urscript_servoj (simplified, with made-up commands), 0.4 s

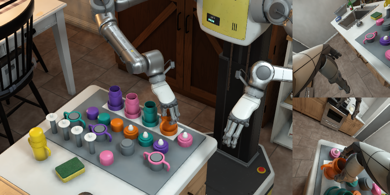R joints 76 42 -84 99 -104 38 -169, 543 31 91, 0 0 -100, 42 91 0, 55, tips 12 11 134, 26 82 136, 7 82 136, -11 47 60. L joints 28 76 -35 136 44 -75 65, 552 333 183, 0 0 -100, -100 -1 0, 104, tips 9 10 133, 25 -112 135, 7 -113 135, -11 -113 131. Torso joints 838. Base. Camera 1700 908 1366, -59 -51 -63, -63 77 -3
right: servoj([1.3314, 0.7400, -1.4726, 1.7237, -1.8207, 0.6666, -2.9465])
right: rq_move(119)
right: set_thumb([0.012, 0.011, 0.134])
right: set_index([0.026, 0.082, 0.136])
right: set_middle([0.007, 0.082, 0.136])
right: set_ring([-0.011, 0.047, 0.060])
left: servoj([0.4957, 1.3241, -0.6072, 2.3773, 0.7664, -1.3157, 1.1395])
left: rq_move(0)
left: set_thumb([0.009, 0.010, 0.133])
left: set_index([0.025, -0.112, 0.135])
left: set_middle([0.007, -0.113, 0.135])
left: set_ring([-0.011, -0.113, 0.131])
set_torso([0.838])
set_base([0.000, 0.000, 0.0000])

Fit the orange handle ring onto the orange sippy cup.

right: servoj([1.3467, 0.7487, -1.4651, 1.7345, -1.8050, 0.6792, -2.9454])
right: rq_move(108)
right: set_thumb([0.012, 0.008, 0.134])
right: set_index([0.026, 0.085, 0.136])
right: set_middle([0.007, 0.085, 0.136])
right: set_ring([-0.011, 0.046, 0.060])
set_base([0.000, 0.000, 0.0004])
